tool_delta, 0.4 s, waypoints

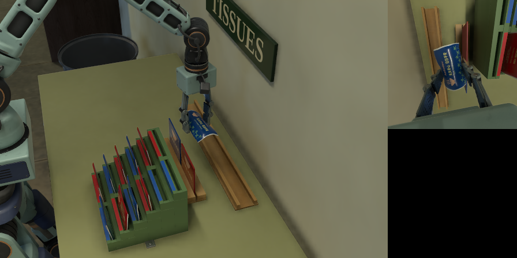R 3 798 1066, 0 100 0, -86 0 -51, 57. Base. Camera 971, 0 61 79, 100 1 0

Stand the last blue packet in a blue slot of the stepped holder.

R534526491499499536499 B500500500
